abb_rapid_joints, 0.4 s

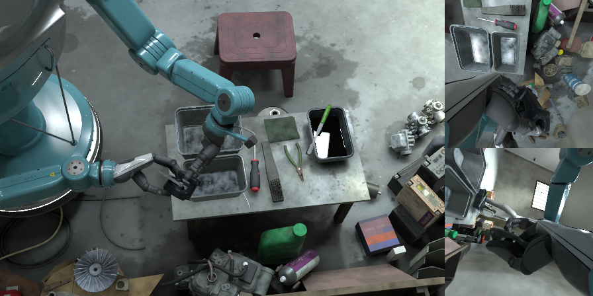R joints 33 12 -57 95 -81 -17 32, 565 74 530, 94 11 -32, 2 93 37, 26, tips 16 30 123, 22 71 125, 5 71 125. L joints 51 10 -6 88 49 -112 116, 586 121 545, -3 -93 -35, 22 -35 91, 71, tips 15 -5 125, 21 -91 125, 4 -91 125. Torso joints 12. Camera 987 -300 1836, -27 36 -89, 79 62 2
T_ROB_R: MoveAbsJ [33.0,11.8,-57.2,94.5,-80.9,-16.5,31.5], vmax, fine, tool0;
T_ROB_R: g_MoveTo 26.0;
T_ROB_R: Set_thumb [16.0,30.0,122.9];
T_ROB_R: Set_index [22.2,70.6,125.1];
T_ROB_R: Set_middle [4.9,71.4,124.7];
T_ROB_L: MoveAbsJ [51.1,9.8,-6.2,88.0,48.6,-112.2,116.5], vmax, fine, tool0;
T_ROB_L: g_MoveTo 70.8;
T_ROB_L: Set_thumb [15.2,-5.1,124.9];
T_ROB_L: Set_index [21.0,-90.8,125.2];
T_ROB_L: Set_middle [4.3,-90.9,125.4];
Set_torso [12.3];

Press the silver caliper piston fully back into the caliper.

T_ROB_R: MoveAbsJ [32.6,12.6,-56.8,94.6,-81.7,-16.6,32.5], vmax, fine, tool0;
T_ROB_R: g_MoveTo 11.0;
T_ROB_R: Set_thumb [17.7,49.4,116.0];
T_ROB_R: Set_index [20.8,48.9,118.2];
T_ROB_R: Set_middle [4.9,58.3,120.2];
T_ROB_L: MoveAbsJ [51.3,10.2,-5.7,88.1,48.9,-112.7,116.4], vmax, fine, tool0;
T_ROB_L: g_MoveTo 56.2;
T_ROB_L: Set_thumb [16.3,-37.1,120.9];
T_ROB_L: Set_index [20.3,-64.6,123.3];
T_ROB_L: Set_middle [4.4,-79.1,124.5];
